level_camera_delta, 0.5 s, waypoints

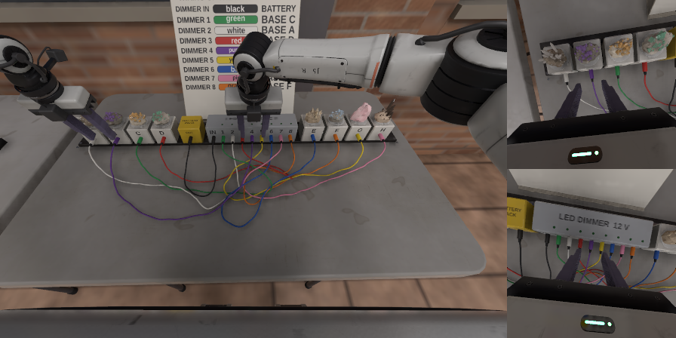R -1 407 448, -1 95 30, 100 0 3, 51. L -454 406 437, -2 97 24, 100 1 3, 50. Base. Head 0 53. Camera 505, 0 80 61, 100 0 0

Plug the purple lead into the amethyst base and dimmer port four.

R545414454499500500500 L457414454504501499500 B500500500 E501500
